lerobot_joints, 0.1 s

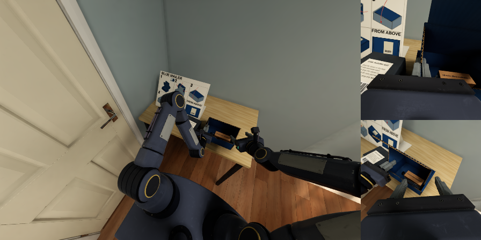R joints 8 28 15 131 3 -25 130, 490 -103 209, 71 36 -60, 56 -80 19, 74. L joints 4 76 14 115 7 -93 149, 550 85 101, 98 3 -18, 4 -100 3, 2. Torso joints 576. Base. Camera 41 34 783, 55 28 -79, 45 -89 0
{"right_j1.pos": 7.5, "right_j2.pos": 28.1, "right_j3.pos": 14.5, "right_j4.pos": 131.1, "right_j5.pos": 2.7, "right_j6.pos": -24.8, "right_j7.pos": 130.2, "right_grip.pos": 67, "left_j1.pos": 3.7, "left_j2.pos": 76.0, "left_j3.pos": 14.2, "left_j4.pos": 115.3, "left_j5.pos": 7.0, "left_j6.pos": -93.3, "left_j7.pos": 149.2, "left_grip.pos": 2, "t1.pos": 575.6, "forward.pos": 0.0, "left.pos": 0.0, "turn_left.pos": 0.0}

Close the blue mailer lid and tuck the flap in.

{"right_j1.pos": 4.3, "right_j2.pos": 22.2, "right_j3.pos": 12.4, "right_j4.pos": 124.7, "right_j5.pos": 3.6, "right_j6.pos": -4.7, "right_j7.pos": 126.3, "right_grip.pos": 67, "left_j1.pos": 3.6, "left_j2.pos": 76.1, "left_j3.pos": 14.1, "left_j4.pos": 115.2, "left_j5.pos": 6.9, "left_j6.pos": -93.5, "left_j7.pos": 149.2, "left_grip.pos": 0, "t1.pos": 575.6, "forward.pos": 0.0, "left.pos": 0.0, "turn_left.pos": 0.0}
